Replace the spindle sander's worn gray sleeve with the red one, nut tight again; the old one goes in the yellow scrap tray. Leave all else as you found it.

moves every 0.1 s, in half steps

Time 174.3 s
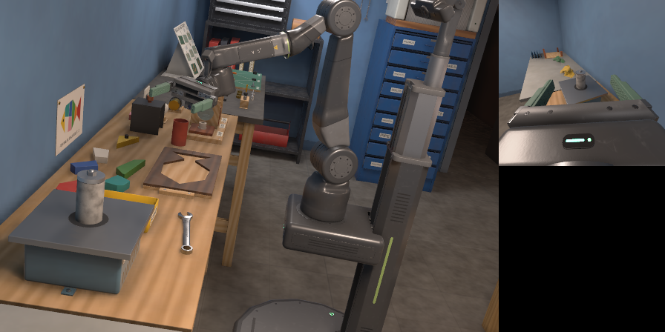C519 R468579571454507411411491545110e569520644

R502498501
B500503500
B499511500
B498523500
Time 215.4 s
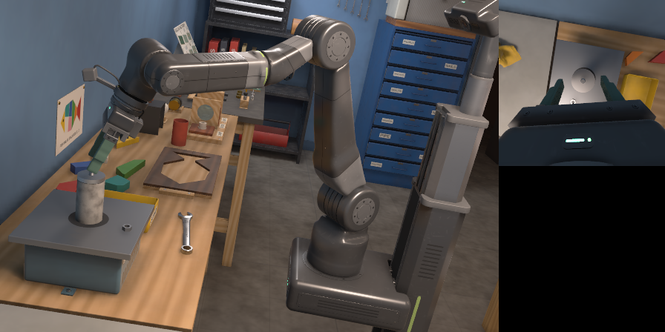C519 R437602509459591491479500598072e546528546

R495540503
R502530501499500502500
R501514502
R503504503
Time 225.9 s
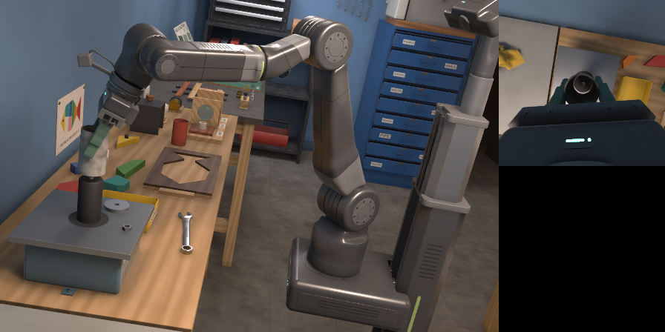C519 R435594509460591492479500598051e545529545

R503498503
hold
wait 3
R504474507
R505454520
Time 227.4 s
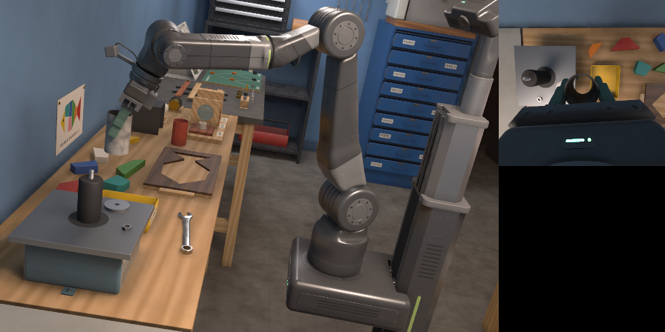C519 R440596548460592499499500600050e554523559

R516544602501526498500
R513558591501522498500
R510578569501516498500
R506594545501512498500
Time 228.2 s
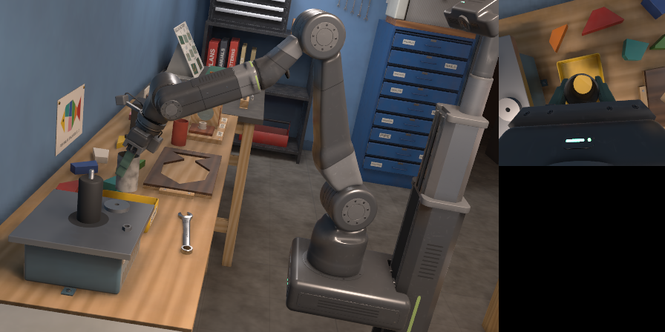C519 R443629570463593506517500598050e544527563

R502530499
hold
R502498501
hold
hold
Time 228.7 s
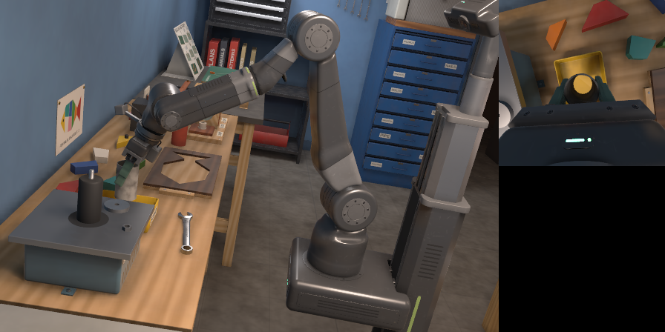C519 R443633570463593506517500598050e542528562

hold
hold
hold
R502498499
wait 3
R500522500
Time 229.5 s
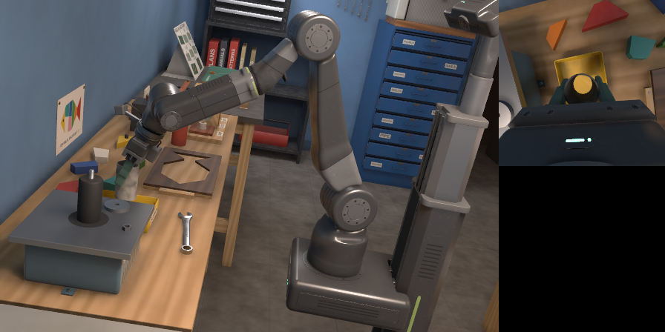C519 R443633570463593506517500598050e542528562

R500546500
R500554500
R502544501
R502532501
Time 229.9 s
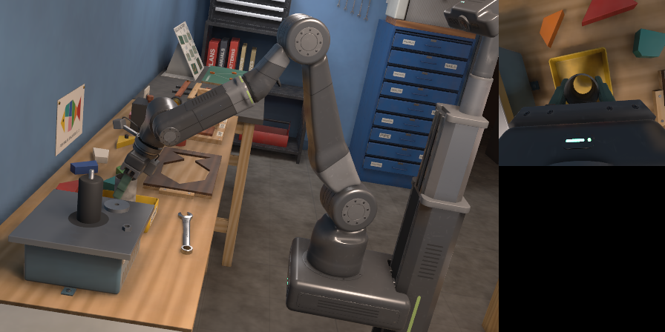C519 R443643569463593506517500598050e536530561

R504524501502500501524
R504512501
hold
hold
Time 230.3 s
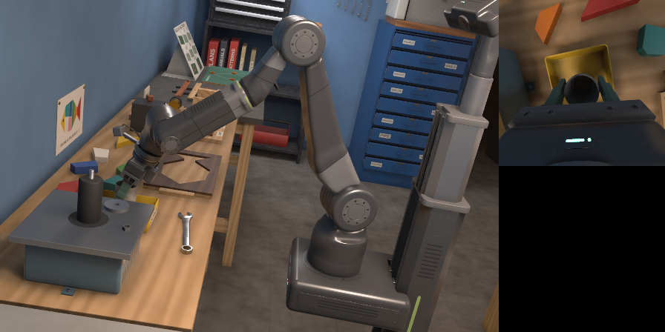C519 R443646570463593507517499598071e534531561

hold
hold
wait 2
R502474501
R502446501499500502503
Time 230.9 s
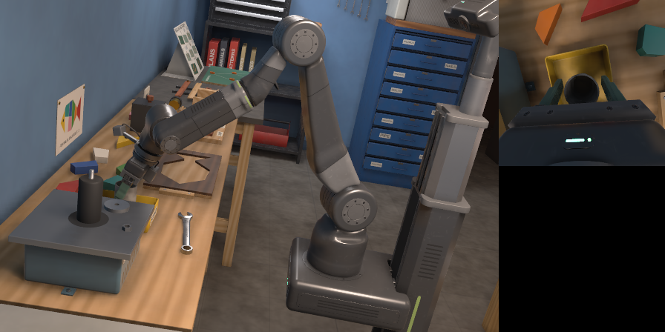C519 R443645570463593507517499598074e535531561

R503418503
R505408512500502500500
R506422545500508500500
R509448579500514500500
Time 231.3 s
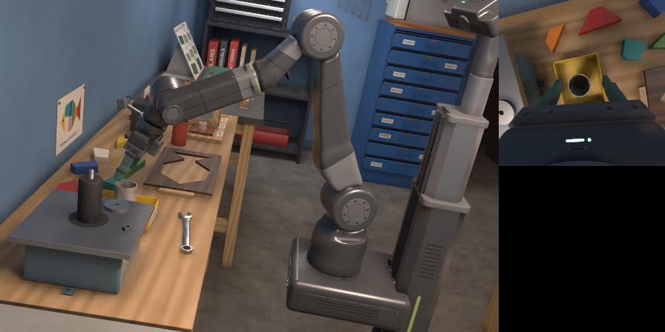C519 R444629571462592507518500598077e545526564

R514474601500516500500
R515490606500518500500
R514498608500518500500
R514500608500518500500
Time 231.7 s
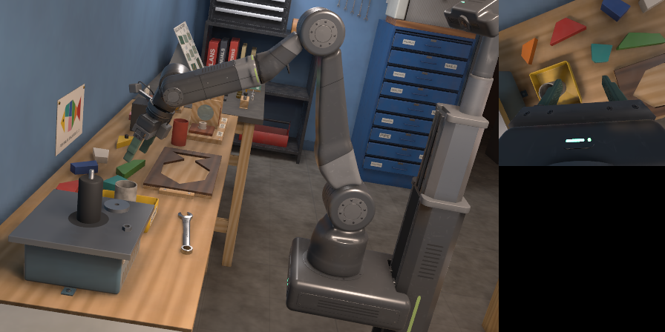C519 R447624595464592512532500595077e547525570

R516500608502518501500
R516498608502518501500
R516498608502518501500
R516498608502518501500
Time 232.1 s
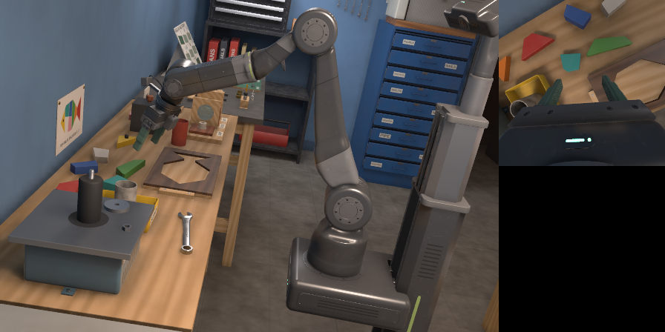C519 R450624618465592517544500590077e545526577

R516498608502518501500
R517498606500518500500
R515498606500518500500
R515498606502518501500
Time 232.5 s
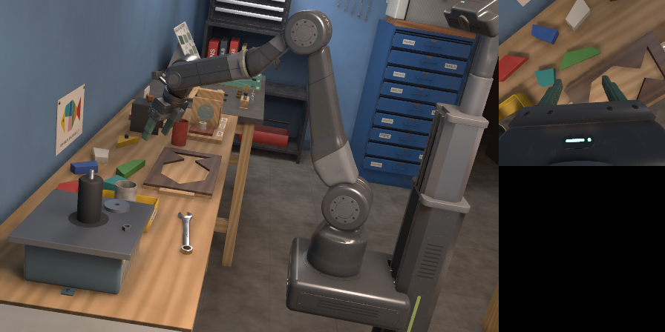C519 R453624641468592521555500583077e542529585

R516498608502518501500
R516498608502518501500
R517498606502518501500
R515498606502518501500
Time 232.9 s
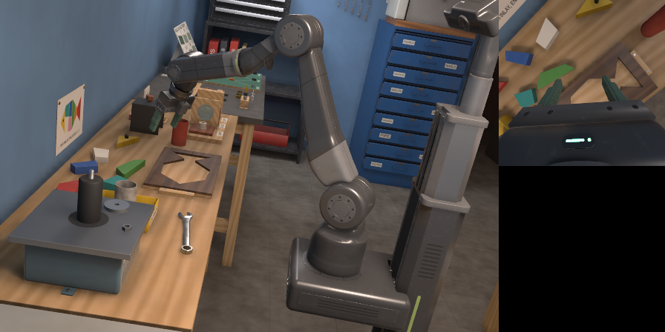C519 R456625664471592526566500575077e538533595

R517496606502518501500
R517498606502518501500
R517498604502518501500
R515498604502518501500
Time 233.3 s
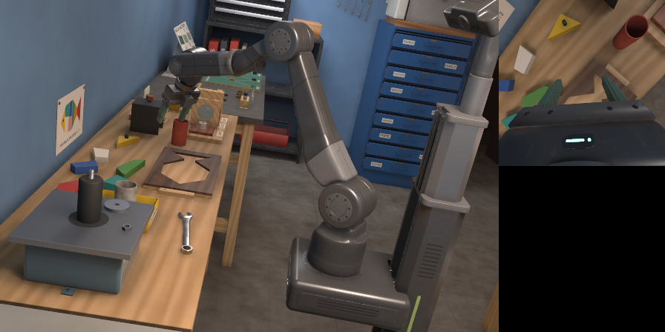C519 R459624687474592530575500566077e534539606

R517498606500518500500
R517498606499518502500
R517498606501518502500
R515496604502518501500
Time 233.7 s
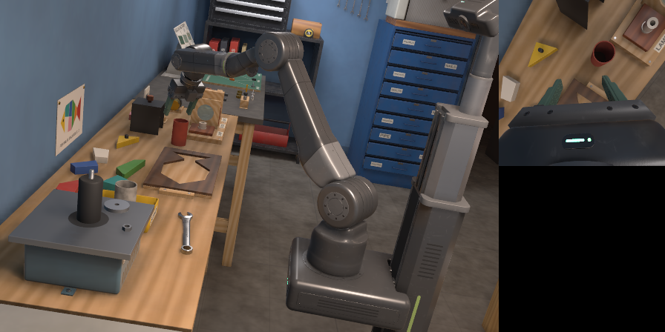C519 R462624710478592533583500556077e530548620

R514500599502518501500
R514504593502516501500
R512512570502512501500
R507518541502508501500
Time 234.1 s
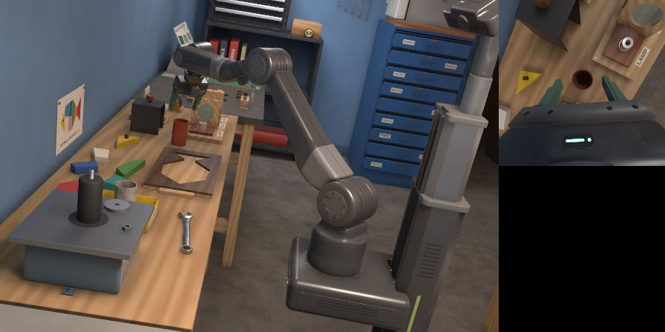C519 R465626730482592535589500546077e526561632

R503512518
hold
R502498499
hold
hold
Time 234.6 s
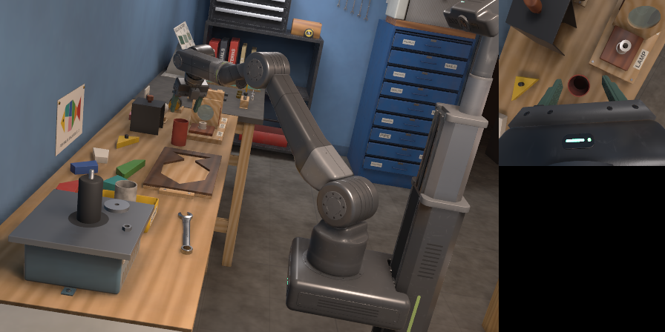C519 R466628732482592536590500544077e526563634

hold
R501498496
hold
R501498496
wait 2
R493520494500498500500
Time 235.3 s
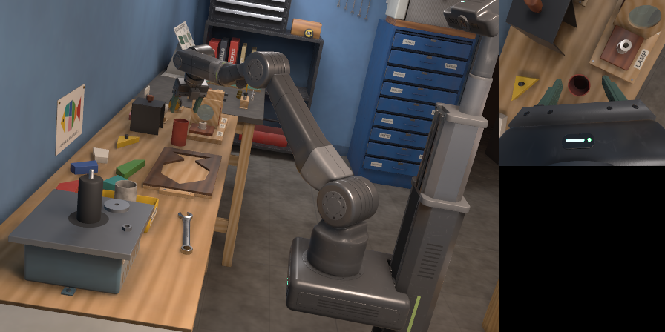C519 R466628732482592536590500544077e526563633

R488546491
R490570491500498500500
R497576495
R502568499
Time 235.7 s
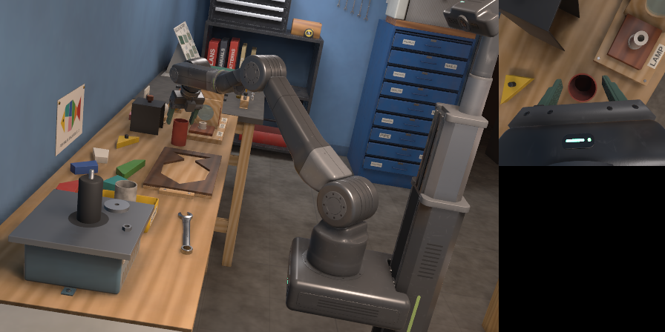C519 R463641731482592536589500546077e524566634

R502548499
R502522499
hold
hold
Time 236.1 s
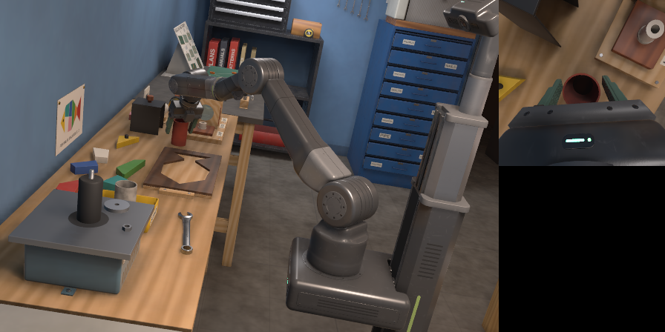C519 R464648731482592536589500546077e523568635

R501498496500500500497
R501498496500500500496
hold
hold
R502496499500500500497
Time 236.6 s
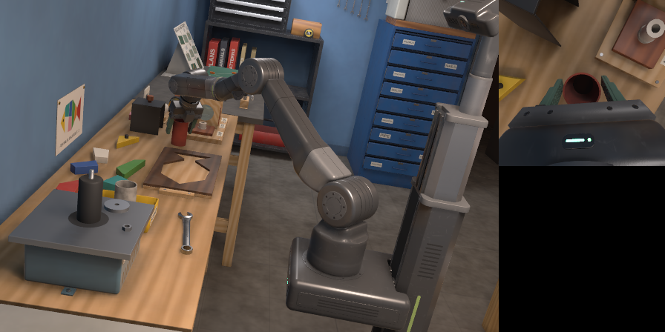C519 R463648731482592536589500546073e523568635

hold
R502498499500500500497
hold
R501498498500500500497
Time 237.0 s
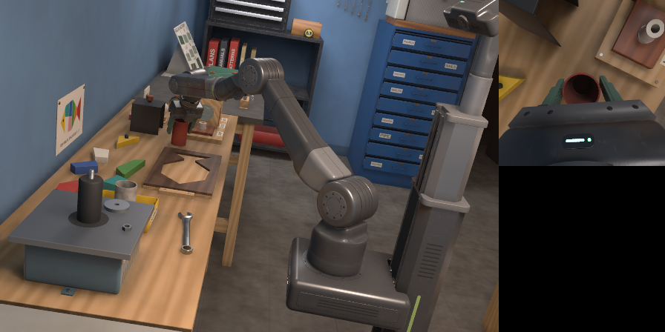C519 R464648731482592536589500546067e523568635

hold
R501498498500500500497
hold
R502498499502500501497
